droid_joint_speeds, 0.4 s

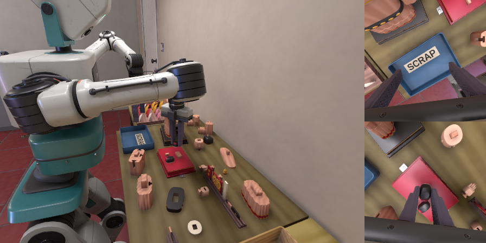R joints 98 9 -106 92 -82 76 41, 426 12 91, 0 0 -100, 63 -77 0, 26. L joints 130 57 -125 139 -76 75 51, 297 218 157, 0 0 -100, -39 -92 0, 110. Torso joints 337. Base. Camera 199 -684 518, 31 86 -41, 94 -33 1

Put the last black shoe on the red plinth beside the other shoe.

[0.09, 0.01, -0.09, 0.31, 0.01, -0.12, 1.53, 1.00, 0.00, 0.00, 0.00, 0.00, 0.00, 0.00, 0.00, 0.14, -0.001, 0.000, 0.000, 0.000]
